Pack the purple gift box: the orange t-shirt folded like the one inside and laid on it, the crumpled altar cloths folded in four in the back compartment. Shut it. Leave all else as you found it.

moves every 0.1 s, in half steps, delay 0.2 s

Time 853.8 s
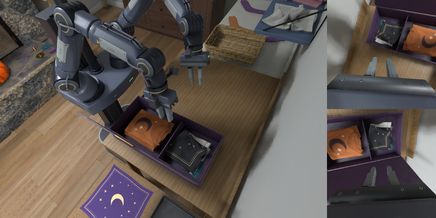C555 R486652344510597478580479444030e415579400 L518657386508590458408522531025e483589482

R468464500 L454478476502484498500
R466464499504502499504e474484500 L452476474500482498503
R461462495506502497500e471484496 L450474472498476500500
R456460488508502497507 L448472471494472499504
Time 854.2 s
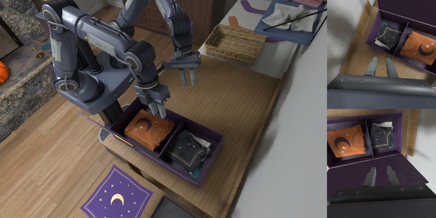C555 R480644344512597480580479444030e408576400 L509653381514591461405523520025e477585478

R447458479510502497500 L443468469492470499500
R439458470510502497503 L441464468492468499503
R434462462510500497500 L439466468494468499500
R432464459510500497504 L437466464492468499500
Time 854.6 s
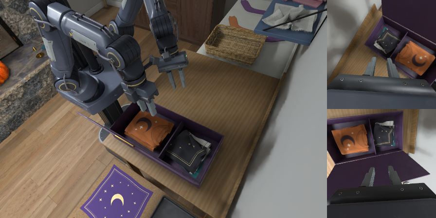C555 R470636341514598485578480441040e399572396 L498647375522589460403524500030e469580474

R432470459510502497500 L439470464492468499500
R432476459510502497506 L441472464492468499503
R434486460512502496500e471498478 L440478462492470499500
R434492462514502496508e479502477 L438480460488470500500
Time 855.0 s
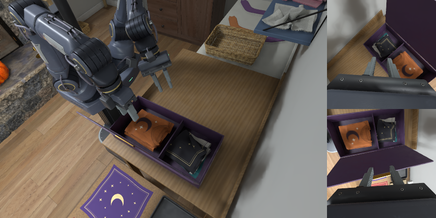C555 R456630332516598492577482439050e389570390 L485640367532587462406524476033e459578466

R432498463516504498500 L438484458486472500500
R432498463516504498507 L438484456486472500503
R434498462516504498500 L437484454484474500500
R434498462516504500507 L439486454484474500500
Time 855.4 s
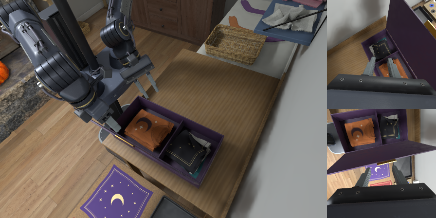C555 R442628323519598502576487436064e384571385 L473636359540583463413522455036e450578457

R439498466516504500500 L444488457486474500500
R441498468516504498507 L448490459486474500504
R443498467516504498500 L450492460486476500500
R447498469516504498507 L457494463486478500500
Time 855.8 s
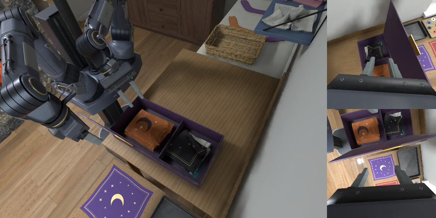C555 R429628315520597513574494433078e384573378 L460634349548580463424516437040e440581447

R454500472512504498500 L463498467488482500500
R456502474508504497506 L468500470490486501500
R458502475505504495500e506514473 L470500472492490501500
R463504479505504495505 L472500475494492501500
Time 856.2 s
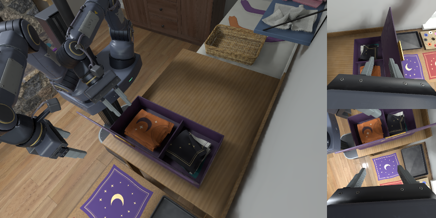C555 R419629308522595522572500430092e385577370 L452633340553576463435509425040e432585439

R467506480505504495500 L475502477494492501500
R467508480503504496505 L477504479494494501500
R469508482503506496500 L481504480494494501500
R472508484503506496505 L484504484494494501500
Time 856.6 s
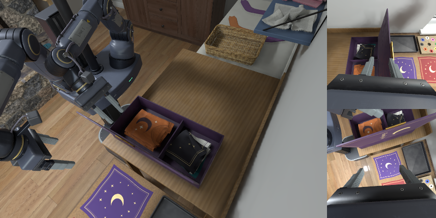C555 R411630303526593526570500428102e386579365 L446634334555575463440505421040e427590433

R478508485503504496500 L486504486496494503500
R478508487502502498503 L486504488496494503500
R483508490502502498500 L488506487496496501500
R485506492502504498500 L491504491496496501500
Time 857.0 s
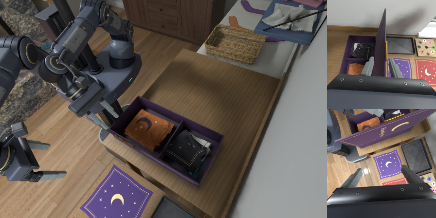C555 R405632299530591527567500426110e385582361 L443635330555575463443502418040e424595429

R489502495502502498500 L496502497
hold
hold
hold
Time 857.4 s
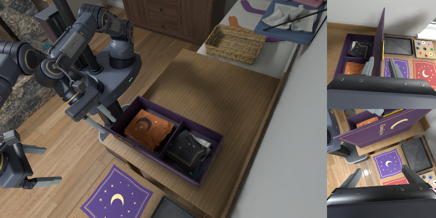C555 R403633297532591528566500425110e384583359 L441636328556574463445500417040e423597427

hold
hold
R499498506
hold
R501498506 L499498506
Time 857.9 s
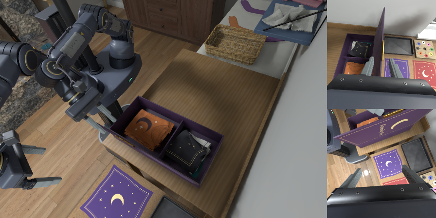C555 R403633297532591528566500425110e384583359 L441636328556574463445500417040e423596427

hold
hold
hold
L502500502500500498497
L504502499500500498497
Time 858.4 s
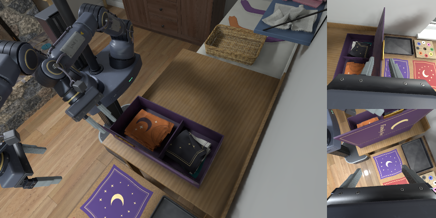C555 R403634297532591528566500425110e384583359 L441636328556574463445500417040e423596428

L506504497
L506504497502500500500
L506506497
L506506497
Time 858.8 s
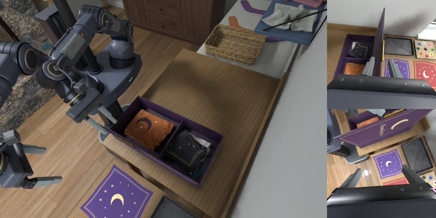C555 R403633297532591528566500425110e384583359 L443637327556574464445501417037e423598426

L506506497500500498495
L506506497502500498500
L506506497
L506506497
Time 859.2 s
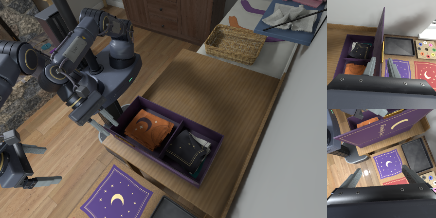C555 R403633297532591528566500425110e384583359 L444639326557574464445502417032e423600424

L506506497502500500496
L506506499502500498500
L506506499
L506506499
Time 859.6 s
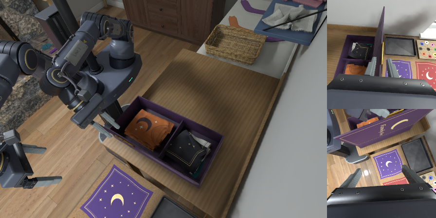C555 R403634297532591528566500425110e384583360 L445641325557574465445504417028e423602423

L506508499502500500500
L506508499502500500496
L506508499
L506506499
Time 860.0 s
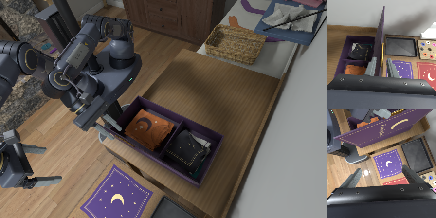C555 R403633297532591528566500425110e384583360 L446643324558574466445505417024e423604421

L506508499
L506508499500500498497
L506508501
L504508501500500500500
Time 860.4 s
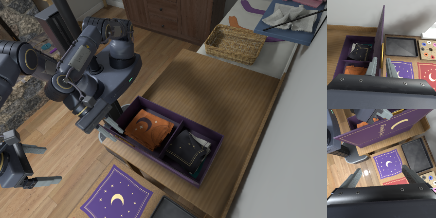C555 R403633297532591528566500425110e384583360 L448644323558574466445505417021e424606421

L504506501
L504508501
L506508501
L506508501500500500497
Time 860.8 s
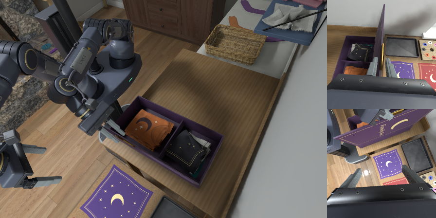C555 R403633297532591528566500425110e384583360 L449646322558574466445505417021e425606420

hold
hold
L499498504500500500497
hold
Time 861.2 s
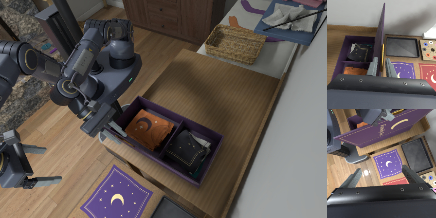C555 R403633297532591528566500425110e384583360 L450648322558574466445505417018e425607420

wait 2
L506496511496500503495
L511494521492500503500e526462525
L518490530491500505500
L519490534489500508500
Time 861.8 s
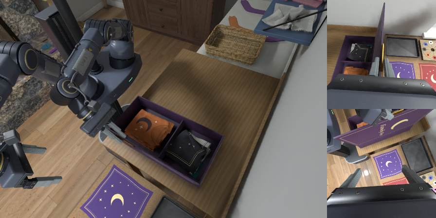C555 R403634297532591528566500425110e384583360 L451647323557574465445504417013e427603422

L521492536489500508500
L521492538489500508500
L524494541487500508500
L526494543485500510500
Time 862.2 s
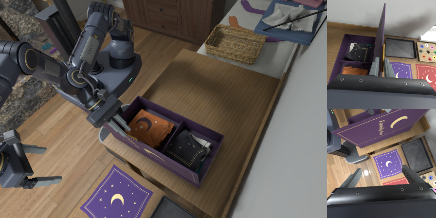C555 R403633297532591528566500425110e384583359 L455646329554574460445495417013e434592432

L526498545485500510500
L526498545485500510500
L529502549485500510500
L529504549485500510500
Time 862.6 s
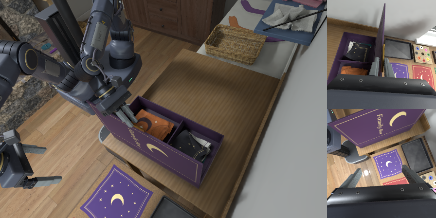C555 R403633297532591528566500425110e384583359 L460646337549573452445482418013e439583443

L529506549485500510500
L529508551483500512500
L529510551483500512500
L529514549483498510500
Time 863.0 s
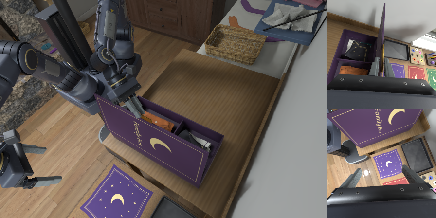C555 R403633297532591528566500425110e384583359 L466647347543570444447469421013e444577455

L526516545483500510500
L526518545483500510500
L528518545485500510500
L524518541485500508500e493492521
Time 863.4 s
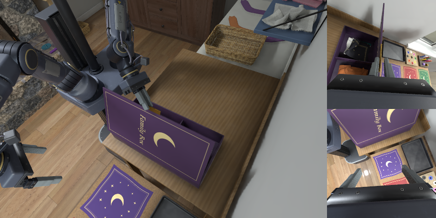C555 R403634297532591528566500425110e384583359 L473650356538566435451455425013e445573464

L521518534487500508500e479494509
L514522530493500509500e503498508
L512520527493500507500e560508524
L518518528489498506500e585514535
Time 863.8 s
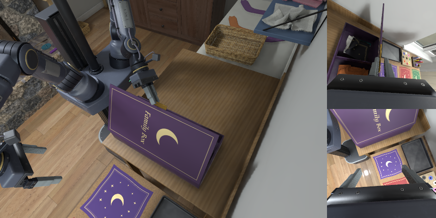C555 R403633297532591528566500425110e384583359 L478654364534562429454445430013e443572467

L520516530487500506500e582520537
L516518528487500508500e579524536
L514518526487500508500e579530534
L513518522489500506500e567530529
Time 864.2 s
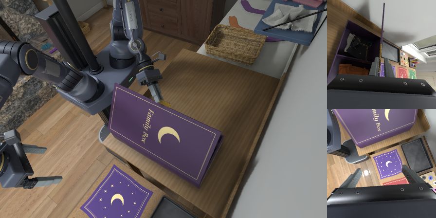C555 R403634297532591528566500425110e384583359 L481659369531559425457438434013e461576475

L511516521491500505500e556528525
L506508513e534518516
Le515508506
hold
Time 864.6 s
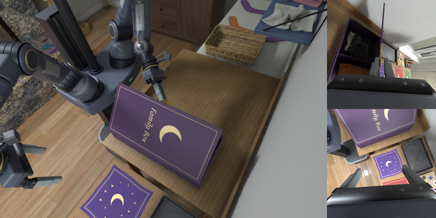C555 R403633297532591528566500425110e384583359 L484663373528554421460432439013e472581480

hold
L503504508498502500500
L506510511498502502500
L508516517497502504500
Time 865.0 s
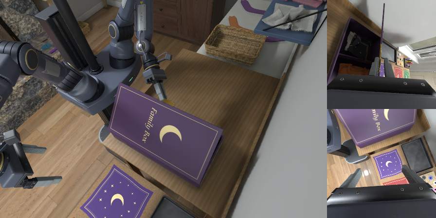C555 R403633297532591528566500425110e384583359 L484663373528554421460432439013e473582481

L508518517497502504500e539528519
L511520519497502504500e548534524
L511520519497502504500e548538526
L511524521495502505500e550546528
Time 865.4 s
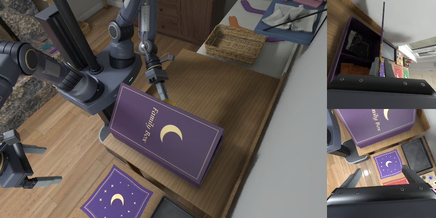C555 R403633297532591528566500425110e384583359 L486666376526553419461429441013e480587485

L511526521495502505503e553552531
L511526519495502505500e551556532
L511528519495502507500e549560534
L511532521495504507500e547566536
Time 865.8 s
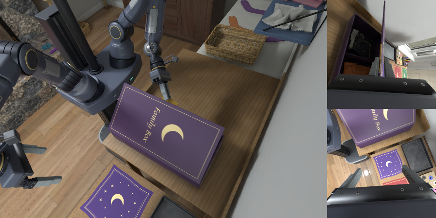C555 R403633297532591528566500425110e384583359 L488672380523552418463426444013e491597491

L511532519495504505500e546570538
L511534519495504505500e544578539
L508534517495502507500e539582537
L508534517495502507500e533582538
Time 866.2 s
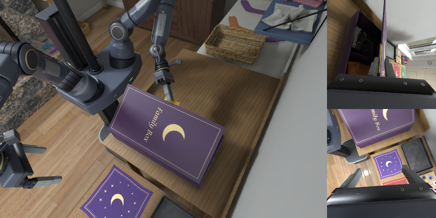C555 R403633297532591528566500425110e384583359 L491679383519550415465423447016e500611499

R498498502 L508536515495504507500e525580533
L508536513495504505500e521582534
L506536513495502505500e516582532
L504536512495502505500e512580531
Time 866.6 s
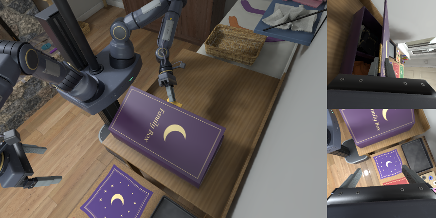C555 R403633297532591528566500425110e384583359 L493686386514548413468419450016e506628506

L504536512495504507500e506578527
L503532510495504507500e501574526
L503532508495502505500e499570522
Re506500499 L501532506495502505500e497564521
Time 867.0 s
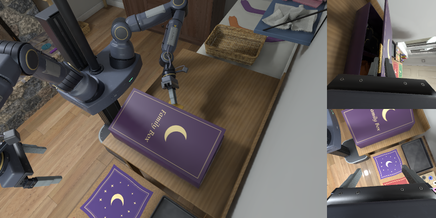C555 R403633297532591528566500425110e384583359 L494694389511545411470416454016e508644513

L501530506497504504503e494560517
L501524504496504503500e494548515
L501526504496502503500e494544513
L499520504496502503500e493536509
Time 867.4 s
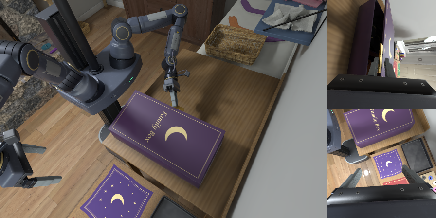C555 R403633297532591528566500425110e385583359 L495701390507543410472414457016e507656517

L501516504
L500510502498500502500
hold
hold
